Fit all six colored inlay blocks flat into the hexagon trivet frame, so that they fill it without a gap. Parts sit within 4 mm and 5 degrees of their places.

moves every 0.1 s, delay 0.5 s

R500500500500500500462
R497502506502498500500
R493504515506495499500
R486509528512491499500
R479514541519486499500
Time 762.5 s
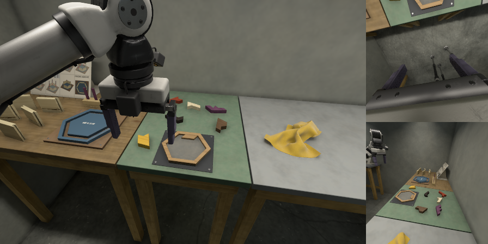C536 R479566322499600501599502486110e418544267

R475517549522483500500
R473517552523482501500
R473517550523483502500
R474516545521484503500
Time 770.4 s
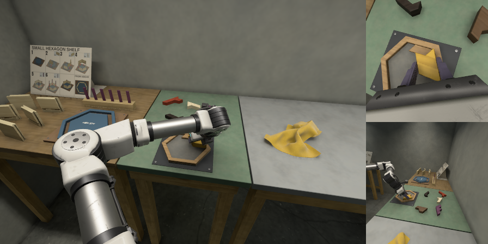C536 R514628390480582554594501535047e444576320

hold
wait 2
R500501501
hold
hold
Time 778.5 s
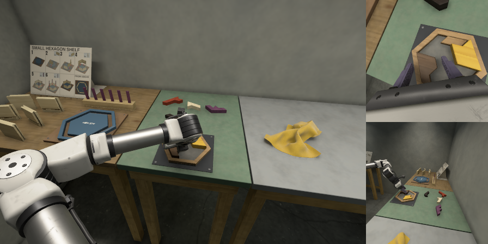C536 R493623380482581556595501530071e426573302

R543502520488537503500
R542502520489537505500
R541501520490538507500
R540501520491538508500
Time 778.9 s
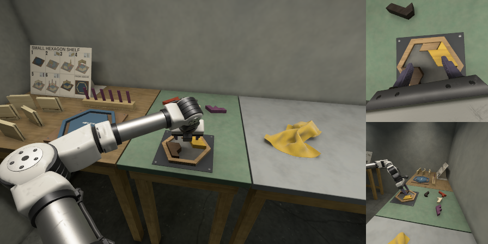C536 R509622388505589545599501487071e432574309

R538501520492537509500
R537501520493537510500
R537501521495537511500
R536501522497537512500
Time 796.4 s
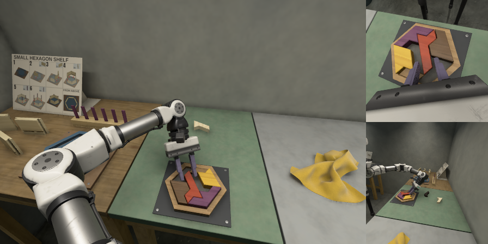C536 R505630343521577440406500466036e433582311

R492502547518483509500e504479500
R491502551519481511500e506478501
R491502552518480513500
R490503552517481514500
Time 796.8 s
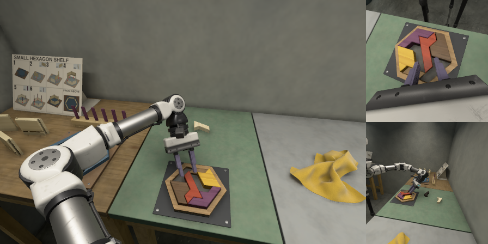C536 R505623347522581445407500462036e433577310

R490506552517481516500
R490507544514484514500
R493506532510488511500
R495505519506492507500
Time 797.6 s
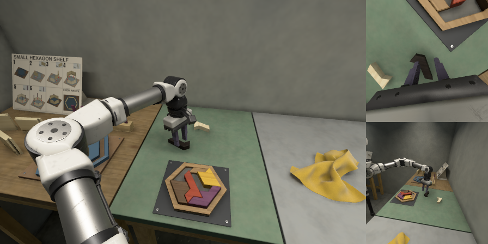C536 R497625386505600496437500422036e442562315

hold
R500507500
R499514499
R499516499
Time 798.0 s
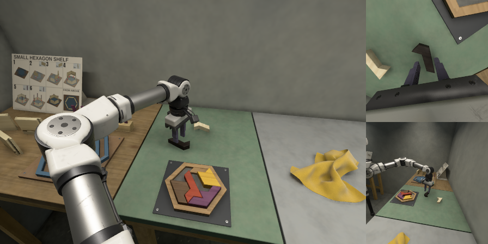C536 R497626389500600500441500419036e443562316

R500512500
R500506500
R500502500
hold
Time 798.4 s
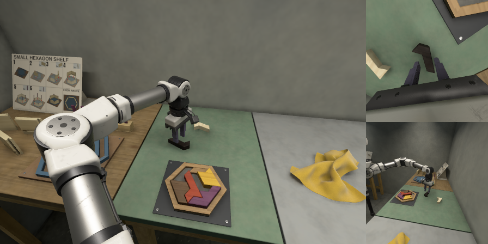C536 R497628389500600500441500419036e443563316

hold
R500500500500500501464
hold
R500500500500500500500
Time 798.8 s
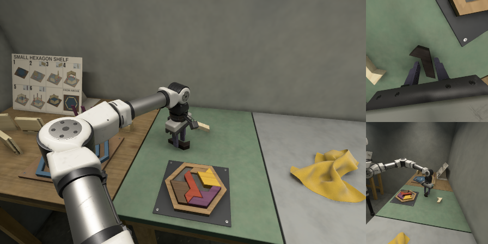C536 R497632389500600500441500419036e443565316

hold
hold
hold
R500491500
R500475500
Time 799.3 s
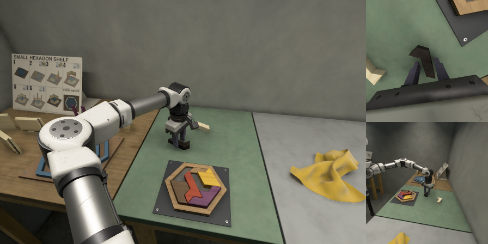C536 R496632389499600500441500419034e443565316

R502467494500502500500
R505474485500505500500
R510486470500510500500
R516494454500516500500
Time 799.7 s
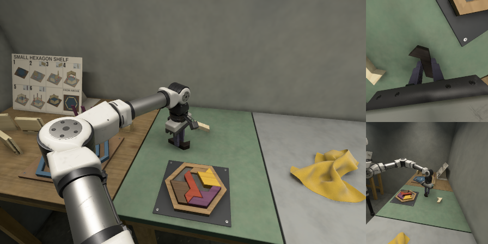C536 R496632389500600500441500419022e443564316

R520498442499520500500
R522500438499521500500
R522501438499522500500e487492483
R521502438499522500500
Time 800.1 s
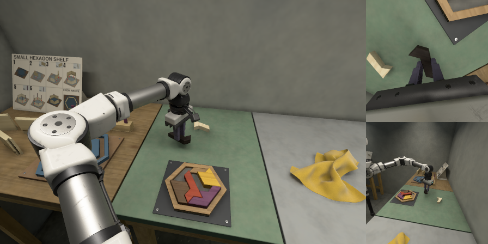C536 R498621385500600501437500422022e441558313

R518503446499519500500
R514503460499513500500
R508503476499508500500
R504501490
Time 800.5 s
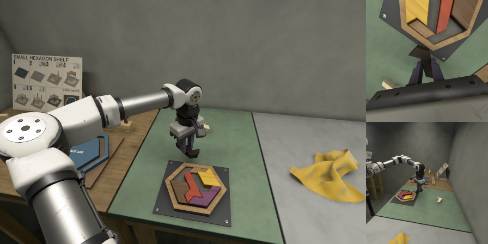C536 R506620361500600501418500443022e434555305

R501500498
hold
hold
R500504500500501499500
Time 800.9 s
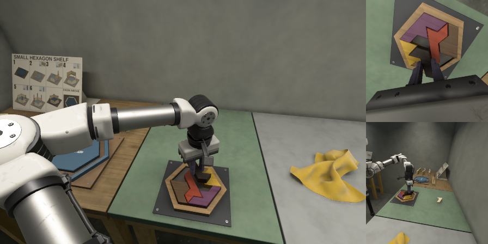C536 R513621341499600500407499464022e432554302

R500508500
R499510500
R500508500
R500507500
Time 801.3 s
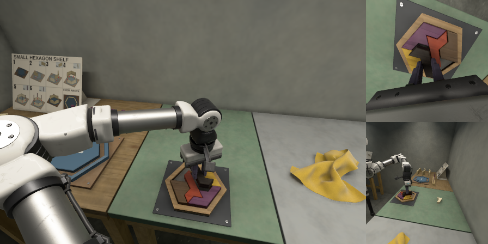C536 R513621339499600500406499465022e432554302

R500507500500499500500
R500507500
R500505500500500500500
R500503500
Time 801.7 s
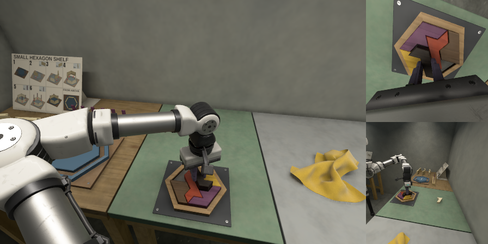C536 R513625339500600500406500466022e431556302

hold
hold
R500500500500500500510
R500500500500500500507
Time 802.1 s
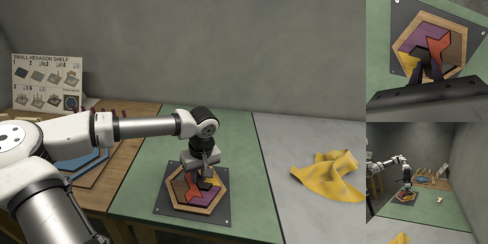C536 R513627340500600500406500465022e431557303

hold
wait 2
R500496500
R500493500
hold
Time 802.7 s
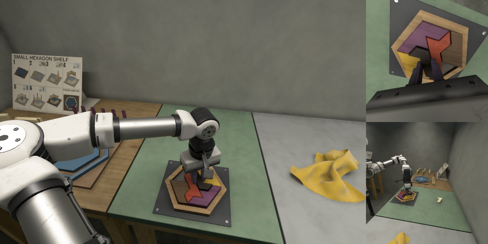C536 R513628339500600500406500465032e431557303

R500498500
hold
hold
R500499501500500500471
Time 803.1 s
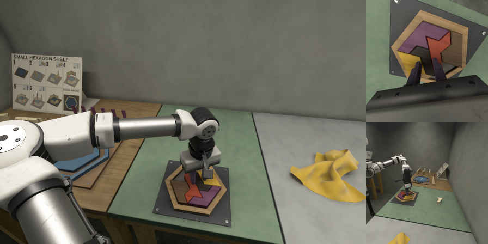C536 R513627339500600500406500465029e431556302

R500498502
R499499503499500500500
R499501502
R500504501
R501506500
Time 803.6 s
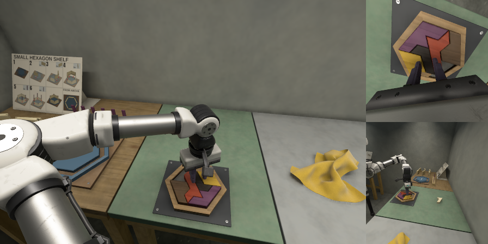C536 R513626340500600500406500465029e431556302

R500507500
R500506500
hold
R500502500
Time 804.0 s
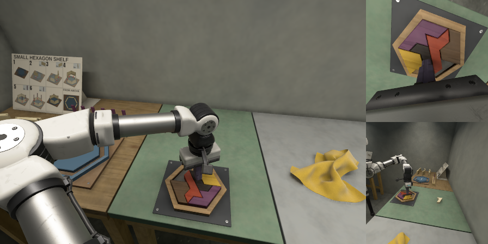C536 R513626340500600499406500465000e431556303

hold
hold
R501494508500499500540
R503487519500496500540
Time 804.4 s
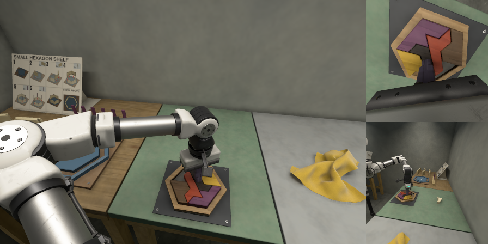C536 R513628341500600499406500465000e431557303

R506487537500491500540
R508494553500488500540
R509499563500486500540
R510501566501485500527
R510500566501484500500
R510500566501484500500
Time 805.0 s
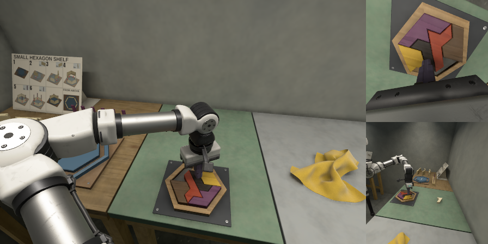C536 R514624346500600499408500462000e435556306

R510501567501484500500
R509502566501485500500
R509503561501486500500
R508505557501487501500
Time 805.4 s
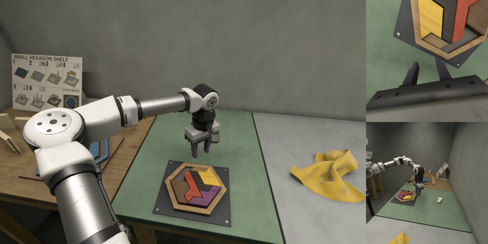C536 R518624372500600499417500444047e448559319

R507506548501489501500
R506506536501492500500
R503505522502495500500
hold
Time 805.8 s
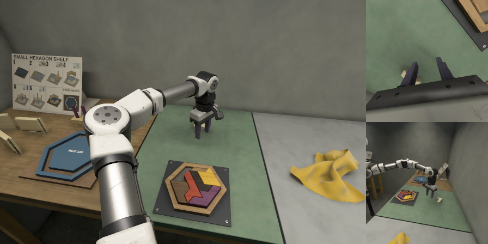C536 R522624399501600499432500427047e469565330

R499500503501499501500
hold
hold
R500501500
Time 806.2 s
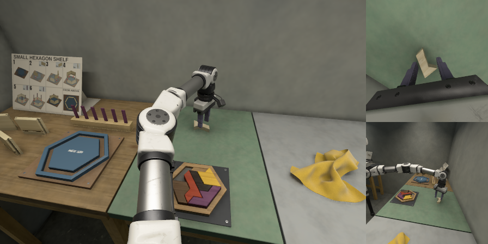C536 R525626417501600499443499418047e489571335

R500506501
R500512501500499500500
R500514501
R499511500
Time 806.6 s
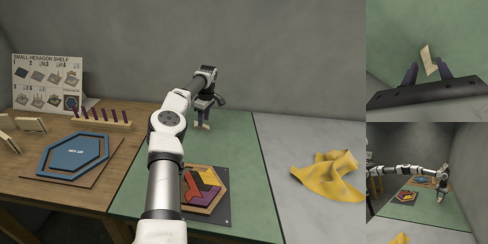C536 R525626419500600500444500417047e490571335

R500506500
hold
hold
hold
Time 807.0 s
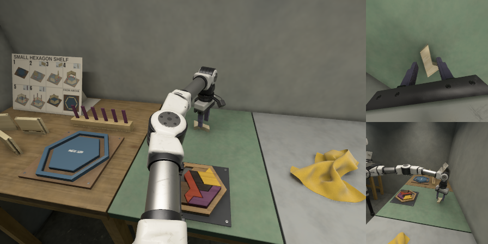C536 R525629419500600500445500417047e490573336

R500500500500500500460
R500500500500500500460
R500500500500500500460
R500500500500500500460
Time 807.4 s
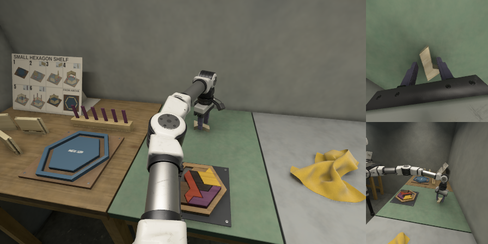C536 R525632419500600500445500416047e490574336

hold
hold
R500497500
R500484500
R500470499
